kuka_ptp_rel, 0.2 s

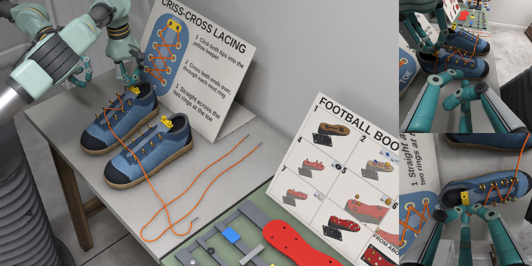R joints 116 -13 -121 48 -84 102 34, 570 77 137, 6 -9 -99, -97 22 -8, 0, tips 0 -7 148, 8 5 147, -6 3 147. L joints 83 68 -80 130 -90 38 -77, 447 127 141, 34 -82 -47, -66 -56 50, 21, tips 0 -28 101, 12 -7 146, -12 -7 146. Torso joints 203. Base. Camera 304 -1015 1000, 29 66 -70, 91 -40 0

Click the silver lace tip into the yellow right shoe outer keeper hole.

R: PTP_REL {A1 -0.18, A2 0.05, A3 0.00, A4 0.15, A5 -0.05, A6 -0.24, A7 0.21}
R: SET_thumb({thumb_x 0.0, thumb_y 3.2, thumb_z -3.4})
R: SET_index({index_x -2.0, index_y -2.4, index_z -2.7})
R: SET_middle({middle_x 4.2, middle_y -1.9, middle_z -3.6})
L: PTP_REL {A1 0.00, A2 -0.03, A3 -0.01, A4 -0.05, A5 0.03, A6 0.01, A7 -0.03}
